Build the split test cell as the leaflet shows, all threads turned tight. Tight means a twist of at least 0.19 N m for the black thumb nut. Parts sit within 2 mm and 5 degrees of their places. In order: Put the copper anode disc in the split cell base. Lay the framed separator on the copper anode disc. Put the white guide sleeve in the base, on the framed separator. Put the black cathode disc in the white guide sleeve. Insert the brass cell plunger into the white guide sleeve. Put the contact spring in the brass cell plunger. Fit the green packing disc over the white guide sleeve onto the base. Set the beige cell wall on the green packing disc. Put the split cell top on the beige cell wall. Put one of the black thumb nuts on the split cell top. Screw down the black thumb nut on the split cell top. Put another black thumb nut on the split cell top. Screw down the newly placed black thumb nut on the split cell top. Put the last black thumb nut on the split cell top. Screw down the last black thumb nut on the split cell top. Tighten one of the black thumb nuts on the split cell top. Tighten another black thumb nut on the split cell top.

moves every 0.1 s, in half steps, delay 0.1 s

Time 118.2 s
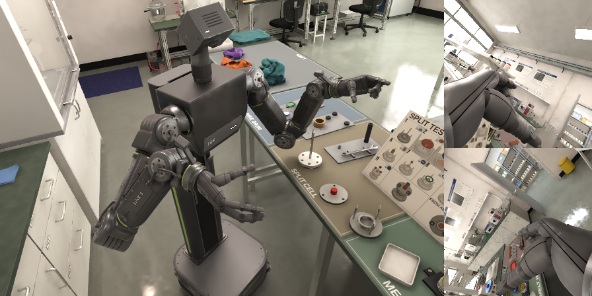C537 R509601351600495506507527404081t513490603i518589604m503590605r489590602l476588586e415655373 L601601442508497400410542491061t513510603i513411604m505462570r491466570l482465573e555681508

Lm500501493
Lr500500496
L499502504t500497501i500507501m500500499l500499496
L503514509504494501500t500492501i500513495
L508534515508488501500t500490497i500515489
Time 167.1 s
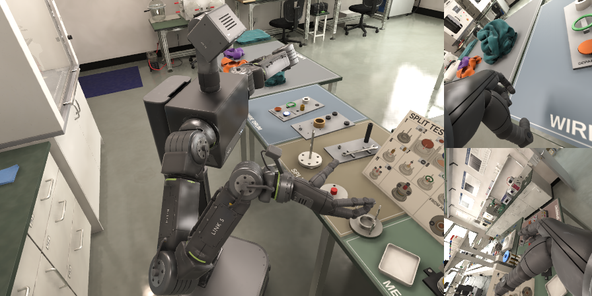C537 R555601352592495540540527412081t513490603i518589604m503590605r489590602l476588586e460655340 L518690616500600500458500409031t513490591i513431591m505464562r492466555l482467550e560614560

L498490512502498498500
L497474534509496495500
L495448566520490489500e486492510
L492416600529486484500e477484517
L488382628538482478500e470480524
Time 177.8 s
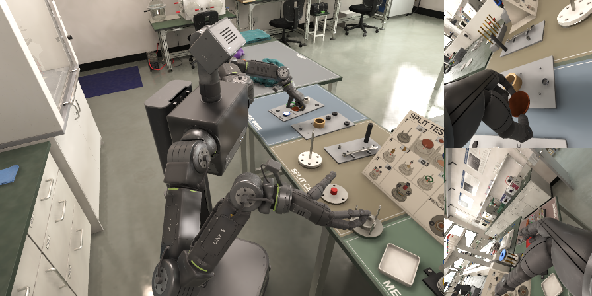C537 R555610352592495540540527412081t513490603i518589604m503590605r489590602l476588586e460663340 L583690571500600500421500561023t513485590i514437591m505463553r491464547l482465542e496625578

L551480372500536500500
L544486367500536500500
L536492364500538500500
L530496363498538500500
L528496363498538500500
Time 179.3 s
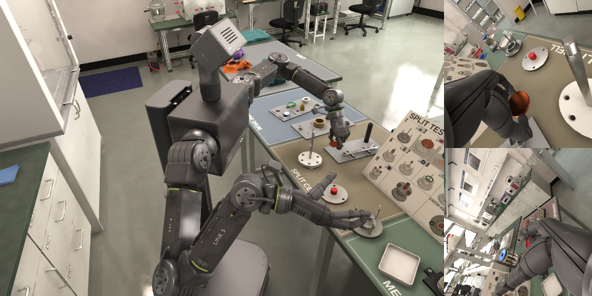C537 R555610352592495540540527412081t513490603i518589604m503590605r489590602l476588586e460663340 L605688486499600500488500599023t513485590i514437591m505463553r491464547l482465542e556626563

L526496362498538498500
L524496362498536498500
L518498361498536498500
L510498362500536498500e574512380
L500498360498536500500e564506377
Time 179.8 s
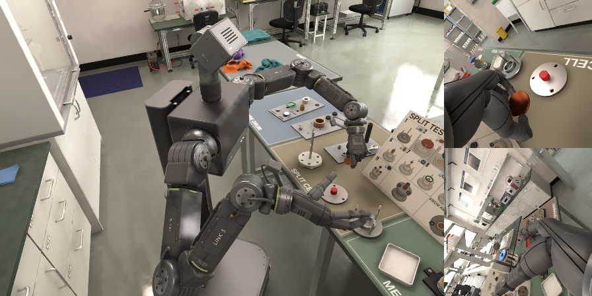C537 R555610352592495540540527412081t513490603i518589604m503590605r489590602l476588586e460663340 L609688457500600500515500599023t513485590i514437591m505463553r491464547l482465542e575627540

L494498361498536500500
L490498361498536500500
L488496360498536498500
L486498360500536498500
L485498364500536498500e513512344
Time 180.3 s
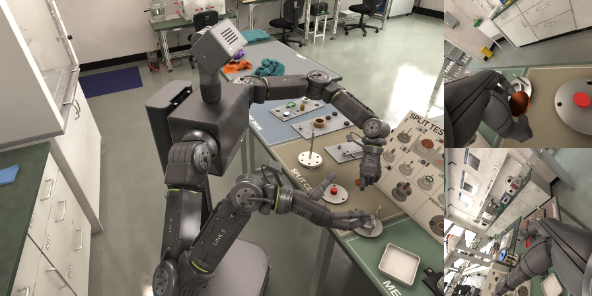C537 R555610351592495540540528412081t513490603i518589604m503590605r489590602l476588586e460663340 L608688428500600500541500591023t513485590i514437591m505463553r491464547l482465542e585630512

L486498372498534498500
L488498397498528498500
L492498426498520500500
L495498459
hold
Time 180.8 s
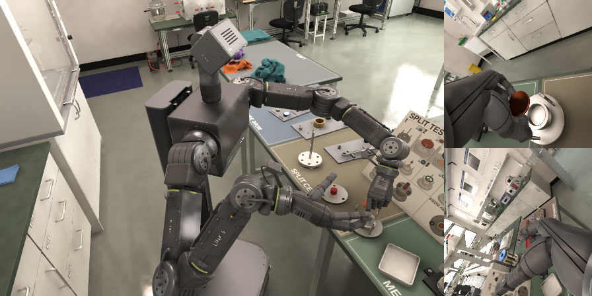C537 R555610351592495540540528412081t513490603i518589604m503590605r489590602l476588586e460663340 L606688407499600500557500582023t513485590i514437591m505463553r491464547l482465542e583632487

Lt501496499r500499500
Lt501498500i500503500m500500501r500500501l500500501
Lm500500502r500500502l500501502
Lm500500503r500501502l501501503
Lr500501502
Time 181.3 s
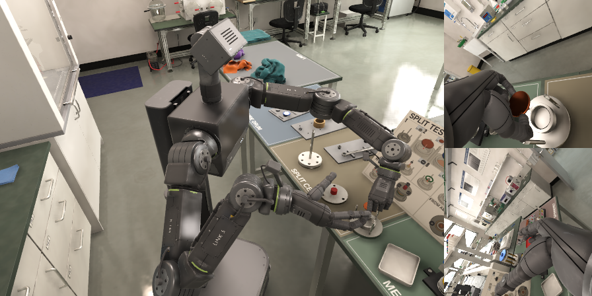C537 R555610351592495540540527412081t513490603i518589604m503590605r489590602l476588586e460663340 L606688406500600500557501582023t514485591i513436592m505463555r491465549l482466544e583632486

R497498504
L499498506
L501498508
hold
hold
hold
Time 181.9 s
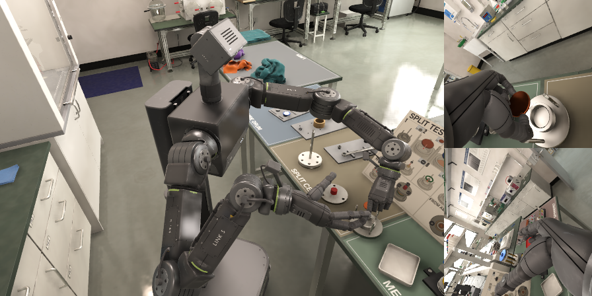C537 R555610351592495540540527412081t513490603i518589604m503590605r489590602l476588586e460663340 L606688407500600500557501582023t514485591i513437592m505463556r491465550l482466545e583632487

L500508502
L500520502
L502542502500500498500
L504556503t499498499m500501501r500500501
L504562503
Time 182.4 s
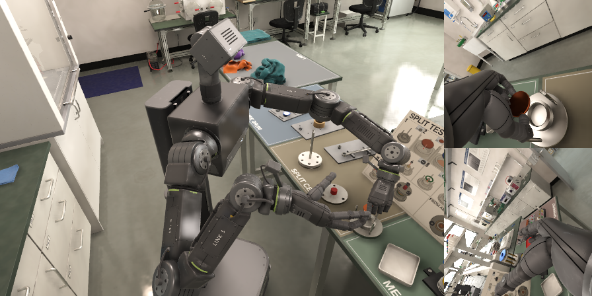C537 R555610351592495540540528412081t513490603i518589604m503590605r489590602l476588586e460663340 L607693407500600500557500582023t514485591i513437592m505463556r491465550l482466546e583636485

L502558502
L500544502
L500528502
hold
hold
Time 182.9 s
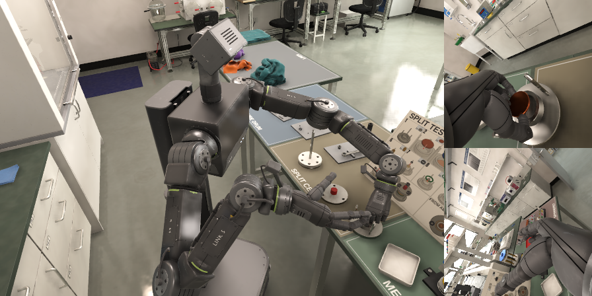C537 R555610351592495540540527412081t513490603i518589604m503590605r489590602l476588586e460663340 L607702407500600500557500582023t513485591i513437592m505464557r492465551l482466546e581641483

hold
hold
L498500502e499492492
Le499494492
L497502504
L497506504
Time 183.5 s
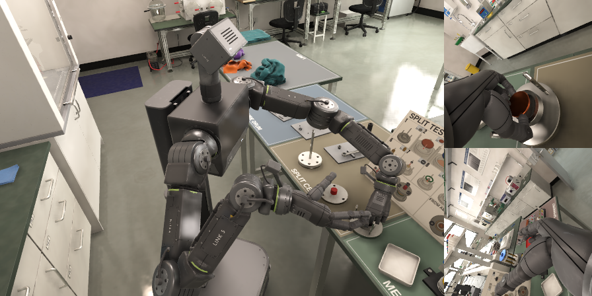C537 R555610351592495540540527412081t513490603i518589604m503590605r489590602l476588586e460663340 L607703407500600500557500582023t513485591i513437592m505464557r492465551l482466546e581640482

L499508504
L499508504
L500506502
hold
L497502504
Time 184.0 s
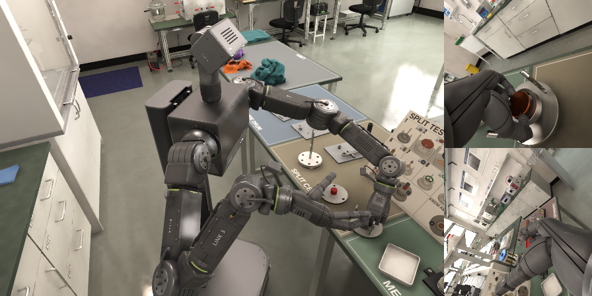C537 R555610351592495540540527412081t513490603i518589604m503590605r489590602l476588586e460663340 L607704407500600500557500582022t513485591i514437591m505464557r492465551l482466546e580641482

L497498504t500497499i501504499r500500499
Lm500499499
hold
hold
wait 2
Lt500499500i500502500
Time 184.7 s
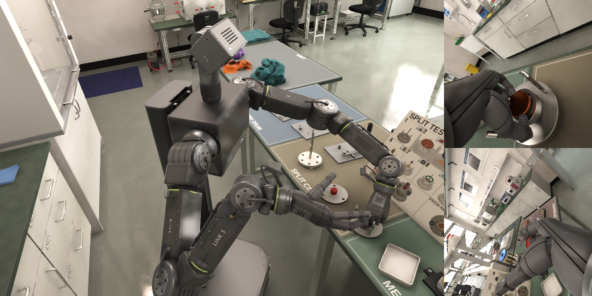C537 R555610351592495540540527412081t513490603i518589604m503590605r489590602l476588586e460663340 L607704407500600500557500582023t513485590i514437591m505463556r492465550l482466546e581641482

Lt500499500i500501500
Lt500501500i500499500
Lt499502500i500498500
Lt499502500i500498500
Lt500503500i500497500
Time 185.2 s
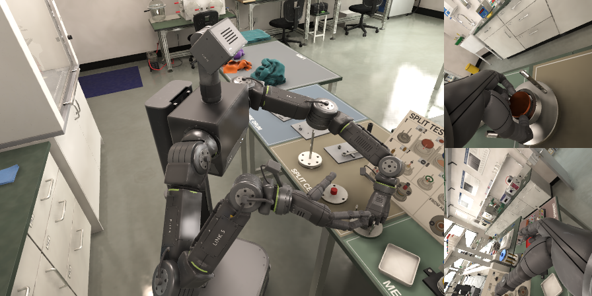C537 R555610351592495540540527412081t513490603i518589604m503590605r489590602l476588586e460663340 L607704407500600500557500582026t513487591i514435591m505463556r492465550l482466546e581641482

Lt500502500
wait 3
Lt500500499
hold
L499494504
L497484504
L498464502i499500500m500500501r500500501
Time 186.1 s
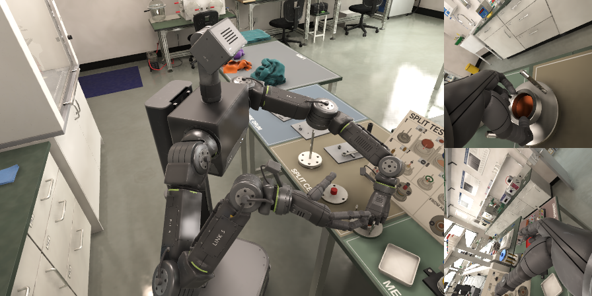C537 R555610351592495540540528412081t513490603i518589604m503590605r489590602l476588586e460663340 L607703407500600500557500582028t513488590i514433591m505463556r492465550l482466546e581641482

L498440502m500501503r500500502l500500501
L497418506m500501504r500500503l500500502
L497408516500498500500t500501500m500500504r500500502l500500502
L492414537500492500500t500502500i500498500m500500503r500500502e519450560
L487436569500484500500l500500501e519454596
